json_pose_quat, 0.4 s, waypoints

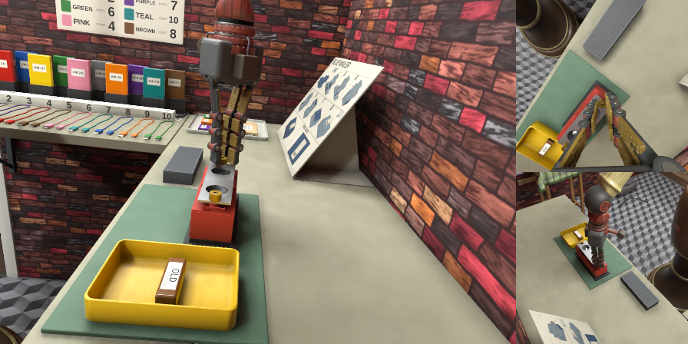R 655 208 100, -1 -1 -100, 48 88 -1, 14. Camera 884 -328 286, -27 90 -35, 94 33 12
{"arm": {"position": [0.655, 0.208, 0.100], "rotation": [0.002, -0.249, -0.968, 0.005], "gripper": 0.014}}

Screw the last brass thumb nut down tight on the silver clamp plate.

{"arm": {"position": [0.657, 0.207, 0.099], "rotation": [-0.001, -0.661, -0.750, 0.004], "gripper": 0.006}}
